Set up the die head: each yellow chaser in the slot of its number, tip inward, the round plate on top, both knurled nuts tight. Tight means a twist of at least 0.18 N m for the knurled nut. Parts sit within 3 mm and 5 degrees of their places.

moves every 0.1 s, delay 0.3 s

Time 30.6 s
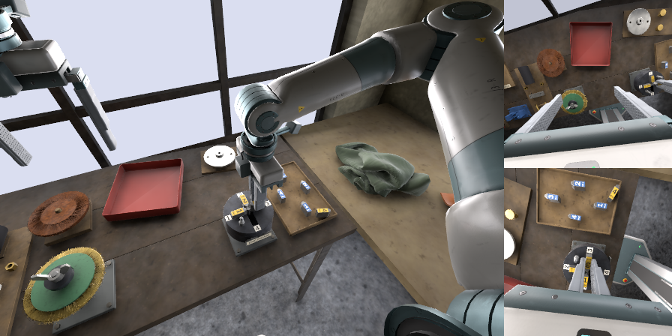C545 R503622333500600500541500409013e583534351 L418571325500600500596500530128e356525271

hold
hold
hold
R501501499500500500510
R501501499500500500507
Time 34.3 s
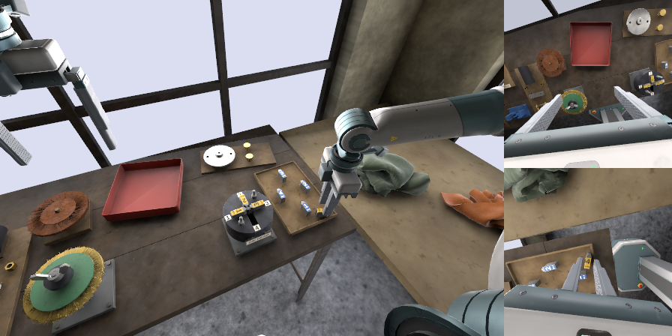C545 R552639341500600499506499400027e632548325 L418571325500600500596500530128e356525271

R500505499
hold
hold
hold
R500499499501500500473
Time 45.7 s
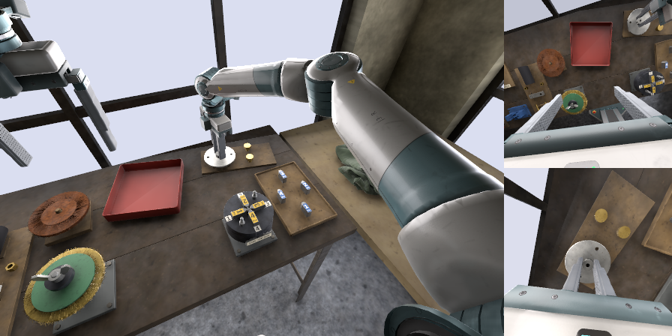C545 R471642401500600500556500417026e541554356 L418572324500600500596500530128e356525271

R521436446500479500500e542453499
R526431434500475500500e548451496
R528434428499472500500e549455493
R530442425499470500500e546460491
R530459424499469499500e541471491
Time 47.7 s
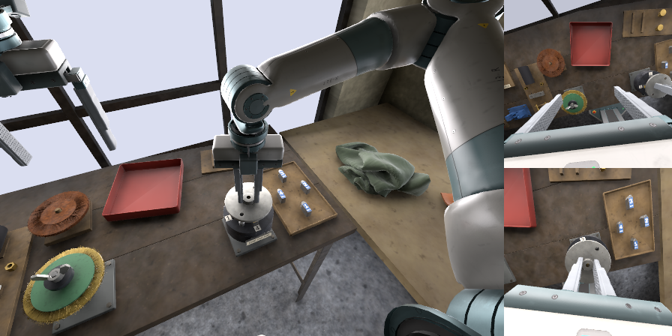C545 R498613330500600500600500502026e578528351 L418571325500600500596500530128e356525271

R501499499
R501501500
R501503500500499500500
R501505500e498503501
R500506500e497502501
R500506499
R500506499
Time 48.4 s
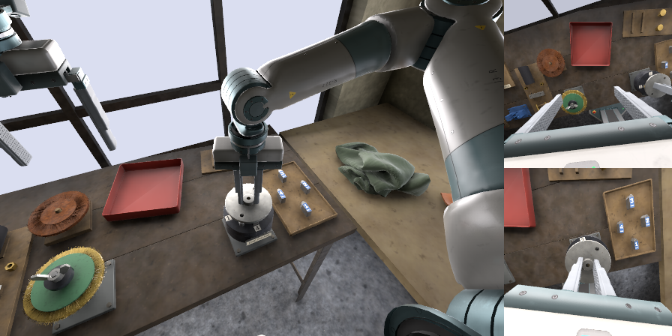C545 R498614330500600500600500503026e578529351 L418571325500600500596500530128e356525271

R500506499
R501506499
R501506499
R501505499
hold
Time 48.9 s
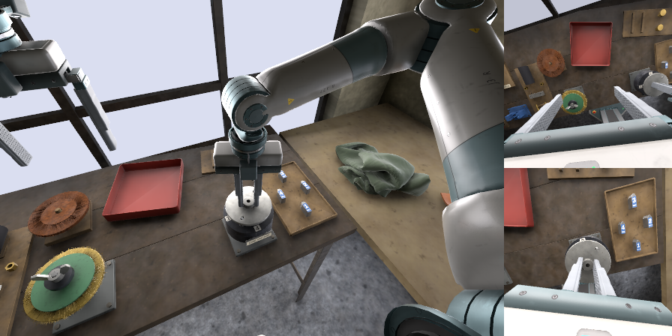C545 R498618331500600500600500503026e578530352 L418571325500600500596500530128e356525271

hold
hold
R501498499
hold
hold
hold
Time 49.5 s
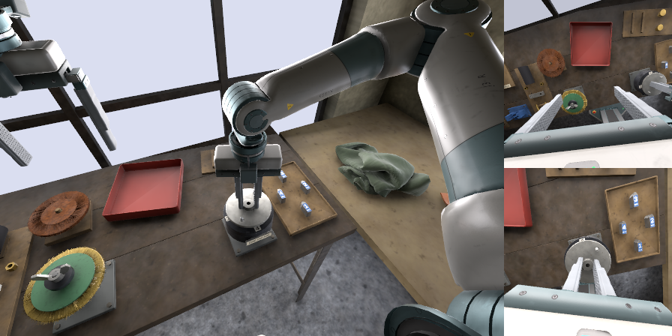C545 R498620331500600500600500503026e578532352 L418571325500600500595500530128e356525271

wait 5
R501499499500500500512
hold
hold
hold
R500497499
R500493499
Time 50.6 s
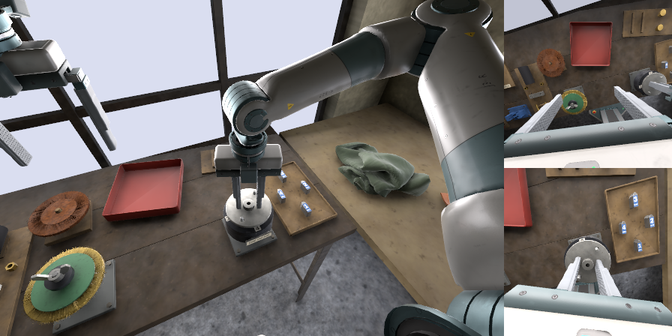C545 R498619331500600500600500503038e578531352 L418571325500600500596500530128e356525271

R500486505501499500500
R500479513501497500500
R500479528500494500500
R500484545500490500500
R501491561500487500500e509505499
R501496571500485500500e506509501
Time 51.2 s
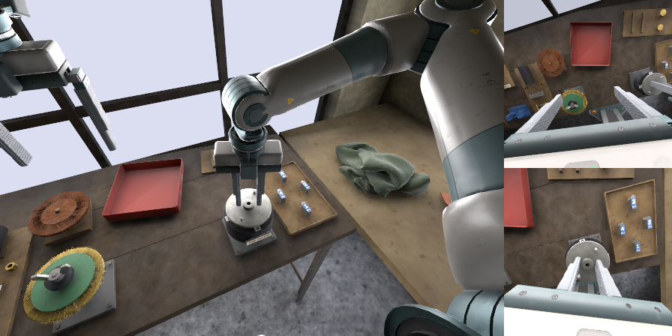C545 R498616332500600500600500504038e578530351 L418571325500600500596500530128e356525271

R501498576501484500504e501510502
R501500577501484500500e495512504
R501503578501484500500e491514505
R501507578501483500500e484516507
R501516578501483500500
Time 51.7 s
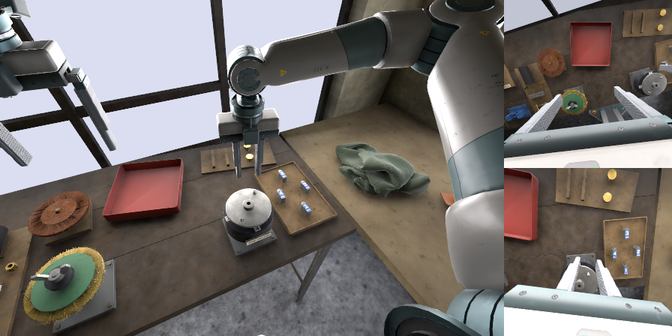C545 R498612357500600499597500522042e581532351 L418572325500600500596500530128e356525271

R501528576501484500500
R501538567502486500500
R501546553502489500500
R501547536502492500500
R501544520
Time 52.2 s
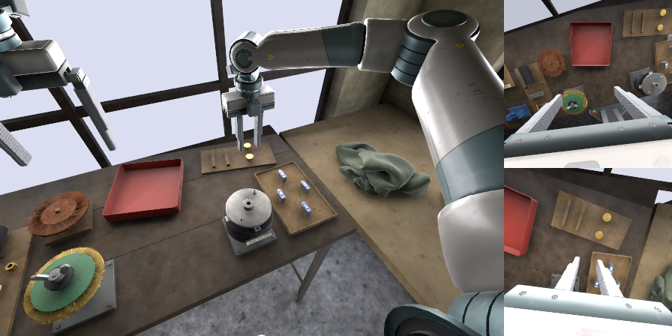C545 R498618386500600498590501543042e574540354 L418571325500600500596500530128e356525271

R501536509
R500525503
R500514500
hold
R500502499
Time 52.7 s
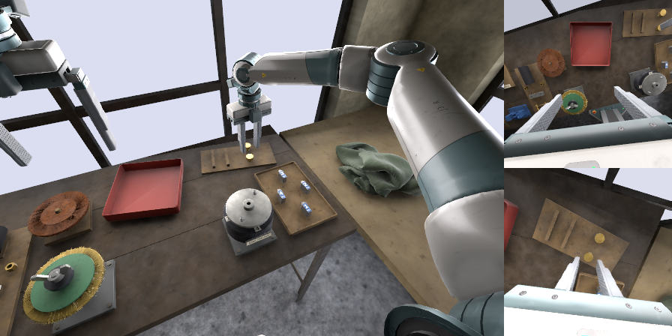C545 R498633398500600499586500550042e570549355 L418571324500600500596500530128e356525271

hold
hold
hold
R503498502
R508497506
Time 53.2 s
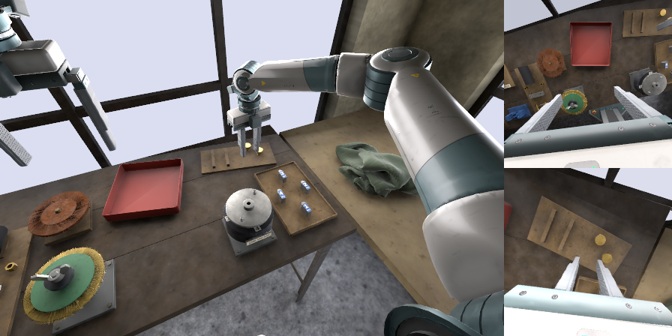C545 R498637398500600500586500550042e570551356 L418571324500600500595500530128e356525271

R516497514
R523497521
R523498521
R519499517e501500500
R512499510
hold
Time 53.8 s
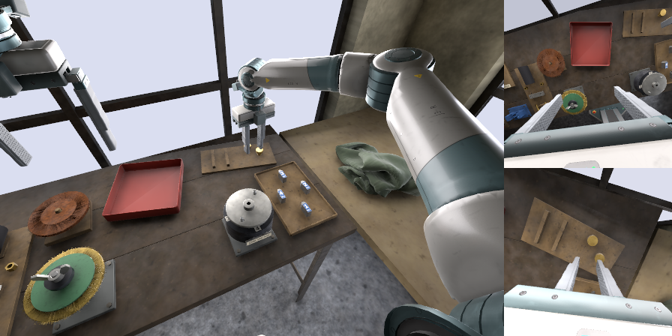C545 R502636403500600500586500551042e571551356 L418571325500600500596500530128e356525271

hold
hold
hold
R503502502
R504505505
R504512505
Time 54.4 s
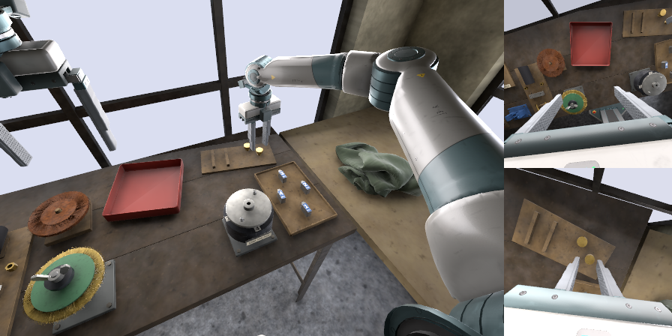C545 R506636407500600500586500550042e572551355 L418571324500600500596500530128e356525271

R503518503
R502518501
R501514500
R500509499
hold
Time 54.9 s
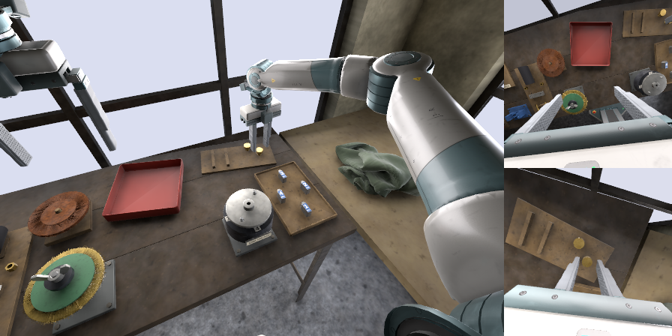C545 R507641408500600500586500550042e572554355 L418571324500600500596500530128e356525271

hold
R501500499
R501499499500500500460
R501499499500500500460
R501499499500500500463
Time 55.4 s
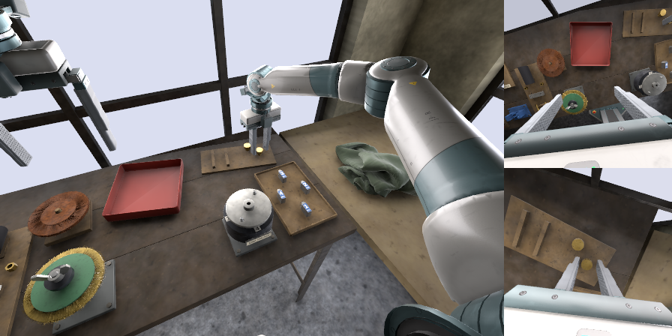C545 R507644408500600500586500550042e571555356 L418571324500600500596500530128e356525271

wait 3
R500493495500498500500
R499485490500496500500
R496468476500490500500
R494452460500484500500
R491440443500477500500
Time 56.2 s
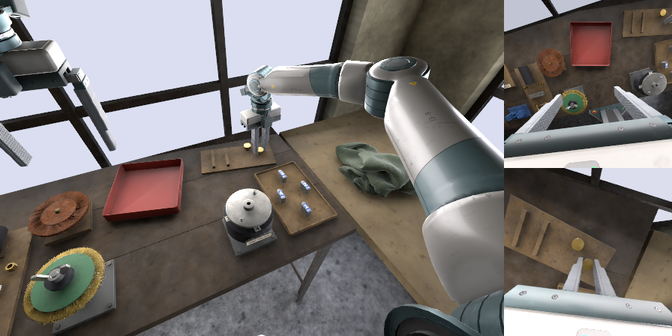C545 R507644408500600500586500551026e572555355 L418571324500600500596500530128e356525271

R490433430500472500500
R489433423499469500500e519460491
R490438419499468500500
R490452418499467500500
R490468418499467499500
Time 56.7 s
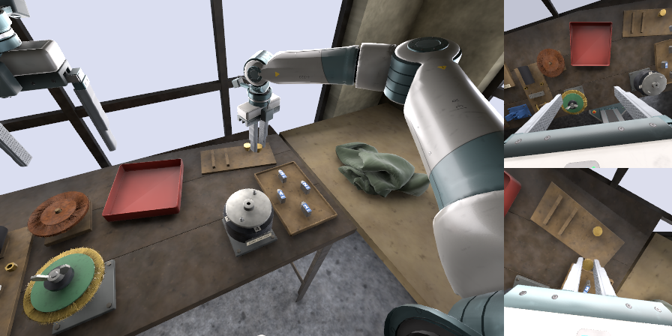C545 R504624391500600501571499571026e581542353 L418571324500600500596500530128e356525271

R489483418499466499500e498487498
R489492418499466499500e492490500
R488497417498466500500e487494502
R488499417498466500500e481494503
R489499419499467500500
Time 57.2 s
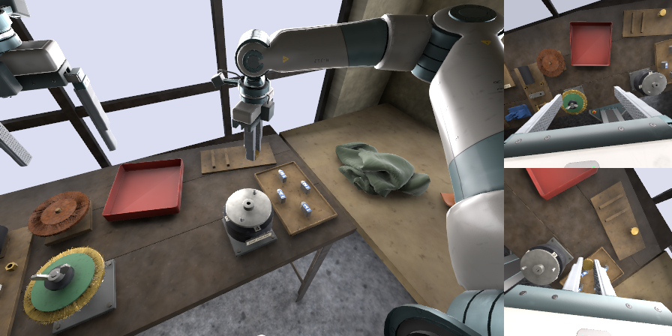C545 R500609361500600501535499594026e584533351 L418571325500600500595500530128e356525271

R490499423499469500500
R491500435499474500500
R493501449499480500500
R496504467499487500500
R498507481
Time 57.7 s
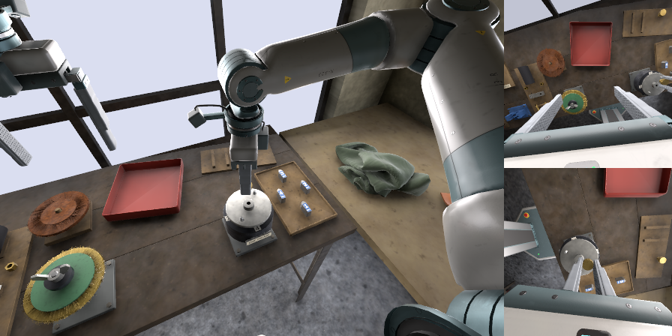C545 R496609333500600501496499600026e578530352 L418571325500600500595500530128e356525271

R500508491
R500507496
hold
R501502499
hold
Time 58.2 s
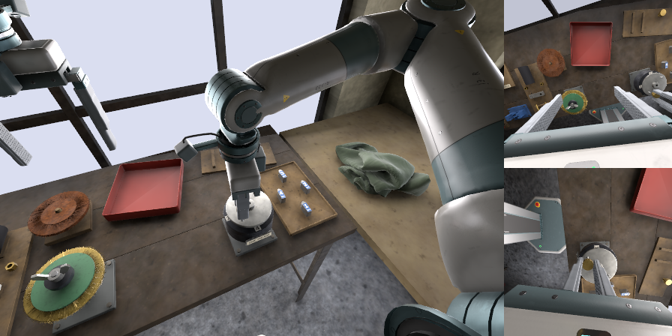C545 R494611320500600500478500598026e571532353 L418571325500600500596500530128e356525271

hold
hold
R500501499
R500503499
R499505499
R500506499
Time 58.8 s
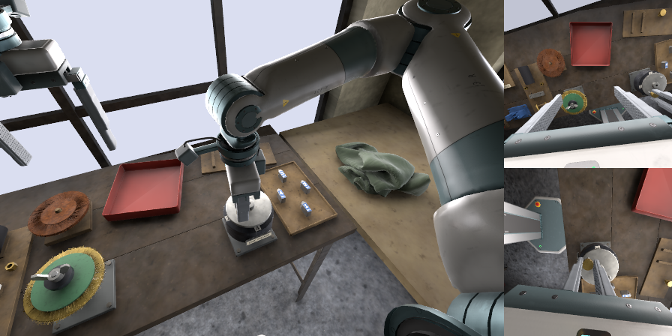C545 R494612320500600500478500598026e571532353 L418571325500600500596500530128e356525271

R500506499e498503501
R501505499e498502500
R501505499500503500500
R501506499500517500500
R501506499499534500500
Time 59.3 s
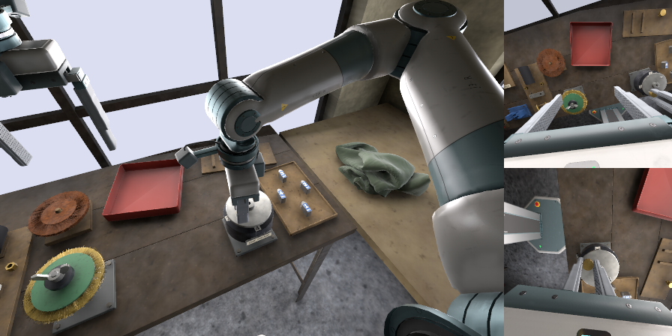C545 R494614320500600500478500598026e570533354 L418571325500600500596500530128e356525271

R501506499499553500500e499500500
R501505499499566500500e498495499
R501499499500574499500e498490499
R502499499500578499500
R502499499500579499500e497490498
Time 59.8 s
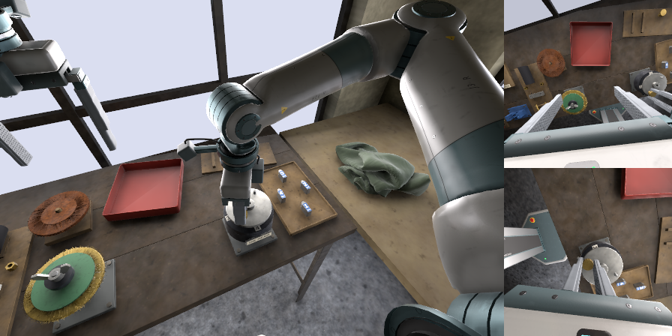C545 R494615320499600500513500599026e571533354 L418572325500600500595500530128e356525271

R501499498500579500500
R501499498500579500500
R501499498500580500500e498491498
R501499498499580500500
R500499498499580500500e498489497
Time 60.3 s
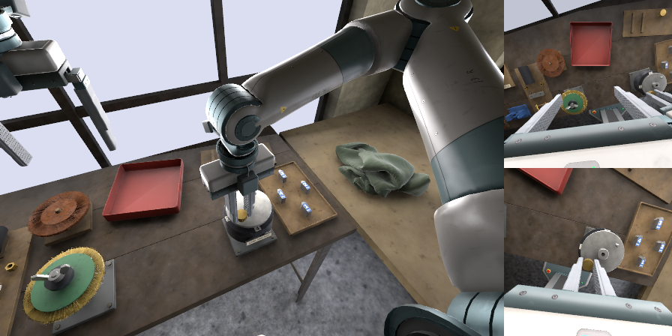C545 R494616320500600500591500541026e570530353 L418571325500600500596500530128e356525271

R500499498499580500500
R500499498499580500500
R499499498500580500500e497490498
R499499498500580500500
R499499498500580500500e496488497
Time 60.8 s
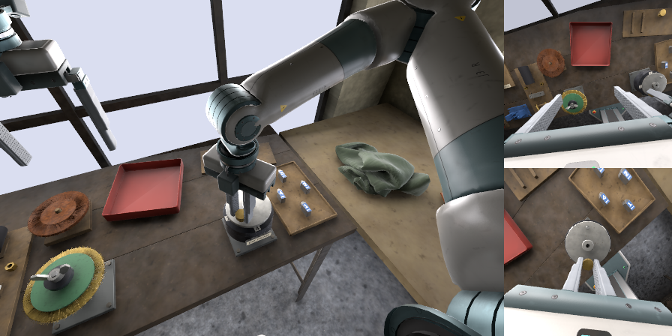C545 R494616320500600500574500433026e569525352 L418571325500600500595500530128e356525271

R499499499500580500500
R498499499500579501500
R498499499500579501500e498489497
R498499500500580501500
R498499500500580501500e498488496
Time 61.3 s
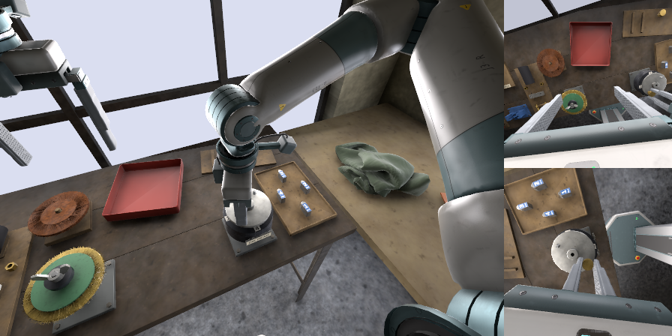C545 R494616320501600500478500402026e568521351 L418571325500600500596500530128e356525271

R499499500500580501500
R499499501500580500500e497487495
R499499501500580500500
R499499501501580500500
R500499501501580500500e495486495
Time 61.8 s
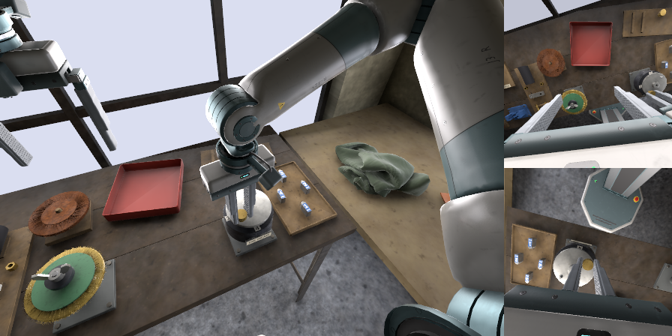C545 R494616320500600499405500470026e567516349 L418571325500600500595500530128e356525272

R500499501501575500500
R500499501501554500500
R501499501501532500500
hold
hold
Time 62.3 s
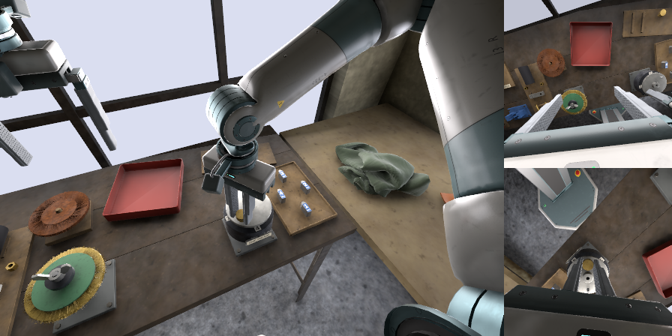C545 R494616320500600499418500558026e566512348 L418572325500600500596500530128e356525272

hold
hold
R501499501501476500510
R501499501501452500506e502508503
R501499500501432500500
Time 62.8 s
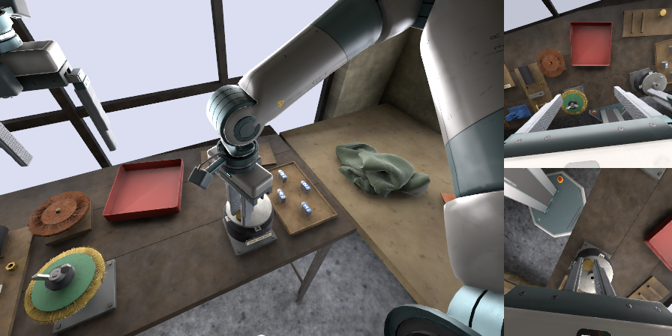C545 R494616320500600499431500573026e565511347 L418572325500600500596500530128e356525272

R501499499500423500500
R501499499500420500500e504514505
R501499499500419500500
R501500500500419500500
R500500499500419500500e504514506
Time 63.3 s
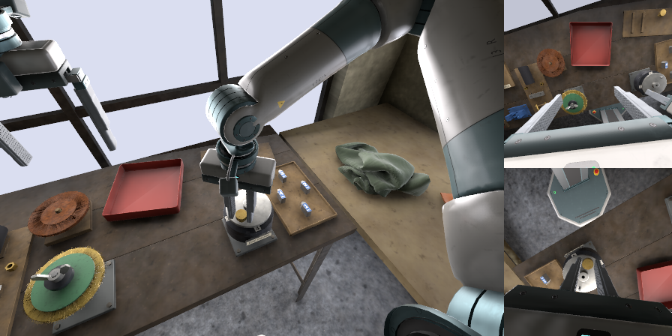C545 R494616320500600500401500514032e566514348 L418571325500600500595500530128e356525271

R500499499500419500500
R501499499500419500500e503512504
R501499499500419501500
R501499499500419500500e504512504
R501499499500419500500
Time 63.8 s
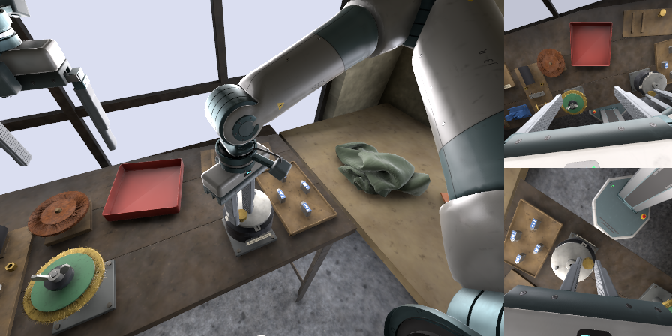C545 R494616320501600500440500420032e567519350 L418571325500600500596500530128e356525271

R501500499500419500500e503511504
R500500499500419500500
R500500499500419500500
R500500499500419500500e501511503
R501499500500419500500
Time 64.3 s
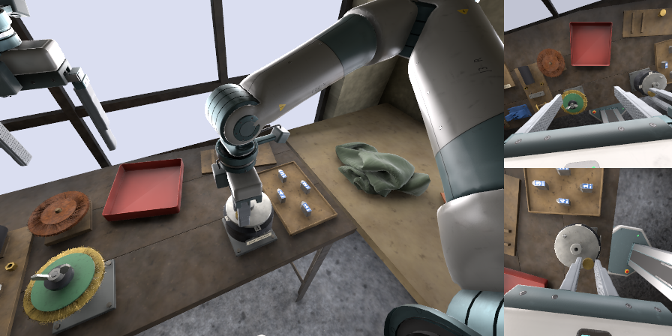C545 R494616320500600500551500414032e568524351 L418571325500600500596500530128e356525271

R501499499500419500500
R501499499500419500500e504511503
R501499499500419500500
R501499499500419500500e502509502
R501500499500419500500
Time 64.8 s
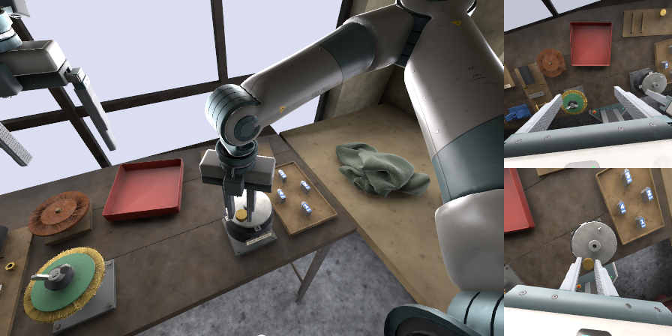C545 R494616320500600500600500503032e569528353 L418571325500600500596500530128e356525271

R501500499500419500500e501509502
R500499499500422500489
R500499499500457500500
R500499499500503500500e500500500
R500500499500544500500e500495499
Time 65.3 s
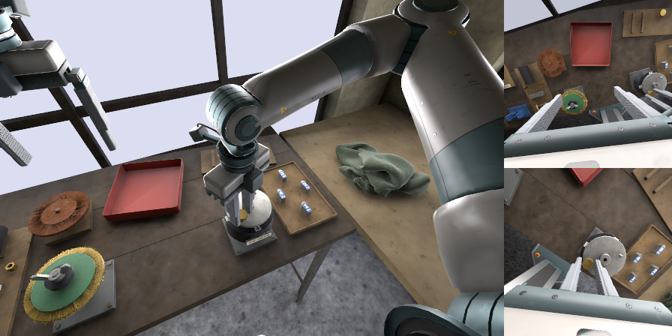C545 R494616320500600500546500589026e570532353 L418571325500600500596500530128e356525271

R500500499500567500494
R500500499500577500500
R500500499500580500500e498491498
R500500499500581500500
R500500499500581500500
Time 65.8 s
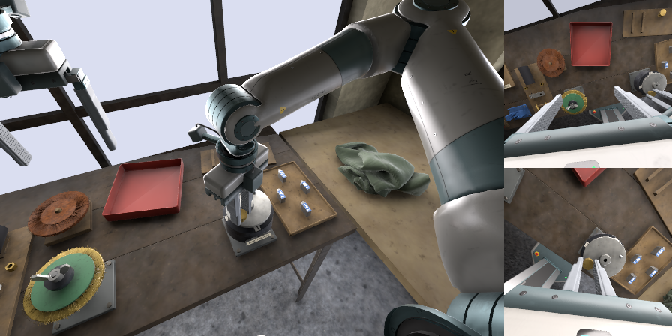C545 R494616320500600500576500565026e570530353 L418571325500600500595500530128e356525271

R500500499500581500500e498491498
R500500499500581500500
R500500499500581500500
R500500499500581500500e499491498
R500500499500581500500
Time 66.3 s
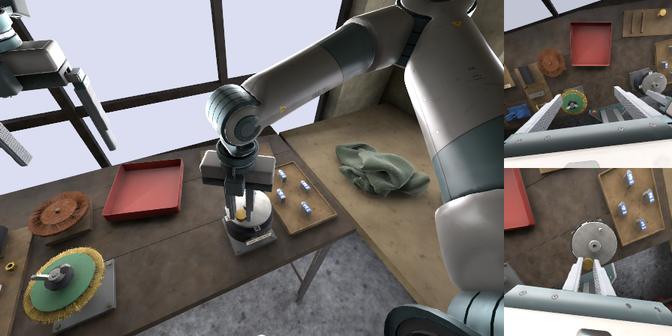C545 R494616320500600500597500475026e569528352 L418571325500600500596500530128e356525271

R500500499500581500500e497489497
R500500499500581500500
R500500499500581500500e497489497
R500500499500581500500
R500500499500582500500e496487496
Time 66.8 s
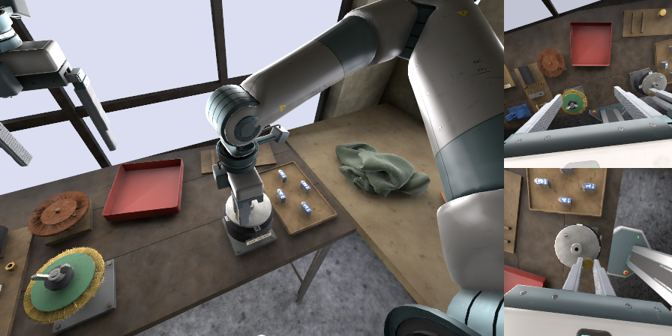C545 R494616320500600500514500401026e568523351 L418571325500600500595500530128e356525271

R500500500500582500500
R500500500500581500500
R500500500500581500500e497489496
R500500500500581500500
R500500500500581500500
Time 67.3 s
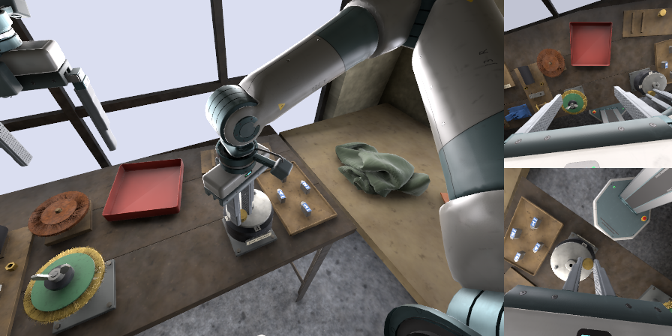C545 R494616320500600500427500432026e567519350 L418571325500600500596500530128e356525272

R500500500500581500500e496487495
R500500500500581500500
R500500500500567500500
R500500500500544500500
hold
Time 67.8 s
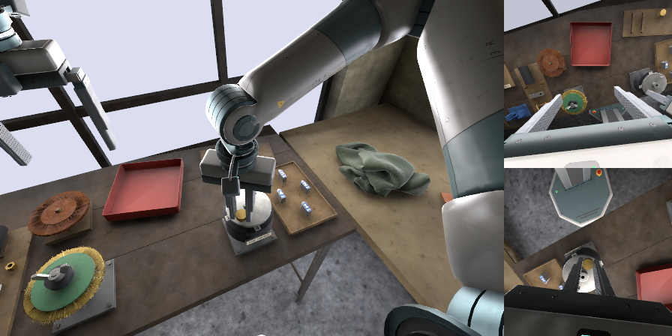C545 R494616320500600499409500541026e566513348 L418571325500600500596500530128e356525272

hold
hold
hold
R501499499
hold
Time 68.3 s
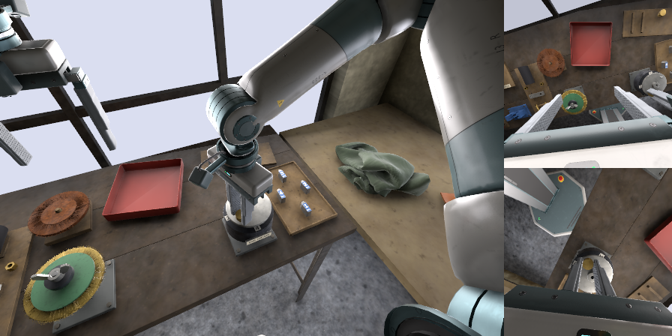C545 R494616320500600499431500572026e565511347 L418571325500600500596500530128e356525272

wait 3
R500499500500476500510
R500500500500452500506
R500500500500432500500e504513506
R501500499500424500500
R501499499501421501500
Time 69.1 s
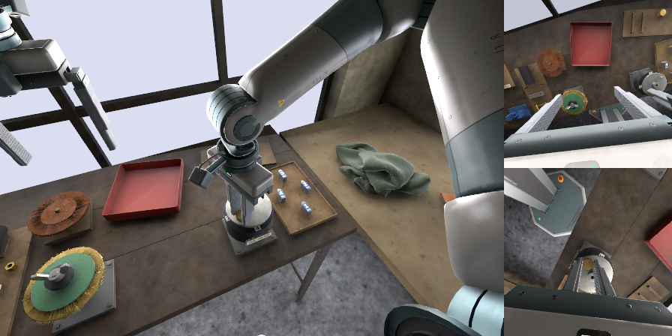C545 R494616320500600500424500565036e566512348 L418571325500600500596500530128e356525271

R501499499500419501500e505515505
R501500499500419500500
R501500499500419500500e502512504
R501500499500419500500
R500499499500419501500
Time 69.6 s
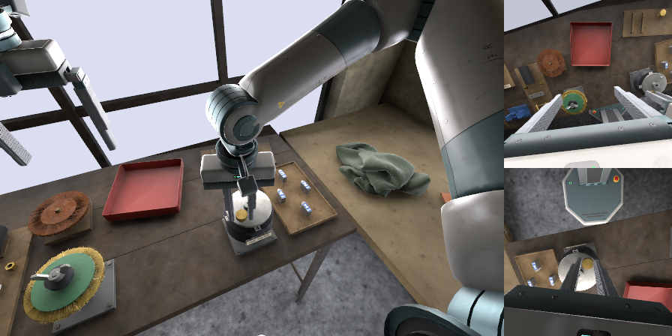C545 R494616320500600500402500482032e567517349 L418571325500600500596500530128e356525271

R500499499500419501500e503513504
R501499499500419500500
R501499499500419500500
R501500499500419500500e501512503
R501500500500419500500
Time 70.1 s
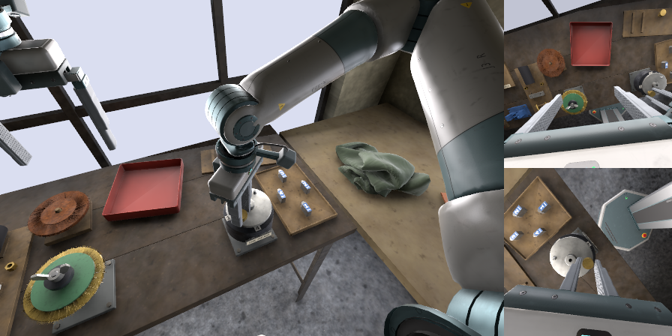C545 R494616320500600500469500405032e568521351 L418571325500600500596500530128e356525271

R501500499500419500500e502510503
R501499499500419500500
R500499499500419500500e502510503
R500499499500419500500
R501499499500419500500e502510502
